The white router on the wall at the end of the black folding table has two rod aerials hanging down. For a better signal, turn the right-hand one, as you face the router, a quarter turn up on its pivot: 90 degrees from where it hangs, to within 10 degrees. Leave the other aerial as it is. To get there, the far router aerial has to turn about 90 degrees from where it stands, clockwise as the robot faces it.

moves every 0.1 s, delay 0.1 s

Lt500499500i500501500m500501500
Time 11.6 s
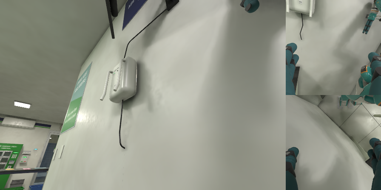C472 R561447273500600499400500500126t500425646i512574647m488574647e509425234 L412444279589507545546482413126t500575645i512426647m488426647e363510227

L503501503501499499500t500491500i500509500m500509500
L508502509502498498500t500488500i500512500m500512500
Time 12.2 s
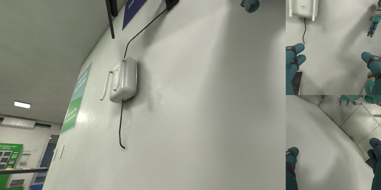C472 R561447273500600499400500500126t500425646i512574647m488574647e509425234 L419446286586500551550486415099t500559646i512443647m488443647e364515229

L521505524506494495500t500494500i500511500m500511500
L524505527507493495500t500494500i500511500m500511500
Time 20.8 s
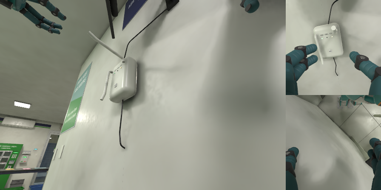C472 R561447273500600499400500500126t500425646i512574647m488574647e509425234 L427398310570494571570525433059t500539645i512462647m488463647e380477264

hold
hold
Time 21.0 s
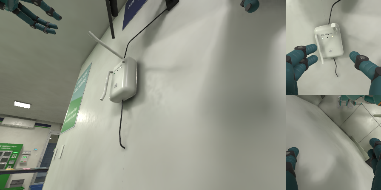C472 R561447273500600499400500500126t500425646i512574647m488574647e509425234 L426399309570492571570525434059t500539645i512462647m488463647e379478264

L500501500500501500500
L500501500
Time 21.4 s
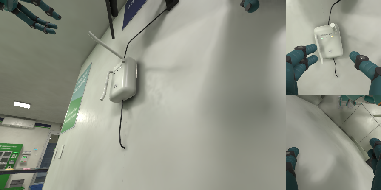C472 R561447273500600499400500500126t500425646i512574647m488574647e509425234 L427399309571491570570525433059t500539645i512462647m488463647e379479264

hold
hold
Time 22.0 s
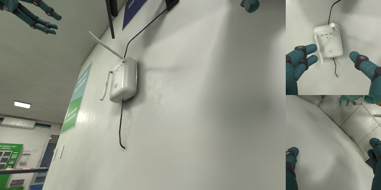C472 R561447273500600499400500500126t500425646i512574647m488574647e509425234 L427399309571492570570525433059t500539645i512462647m488463647e379479264

hold
hold
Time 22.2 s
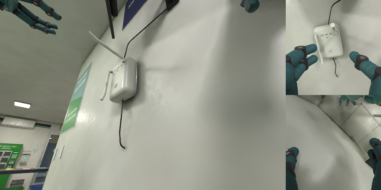C472 R561447273500600499400500500126t500425646i512574647m488574647e509425234 L427399309571492570570525433059t500539645i512462647m488463647e379479264

done
